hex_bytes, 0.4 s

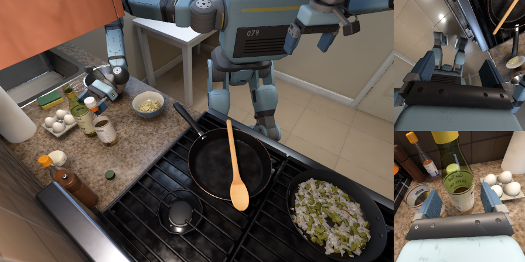R -410 557 581, -56 24 -79, -82 0 57, 82. L 315 306 568, 0 100 0, -99 0 -14, 94. Camera 684, 0 77 64, 100 0 0

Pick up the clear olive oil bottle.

7E17F79EB80180080020B8017FF8008008007FF000
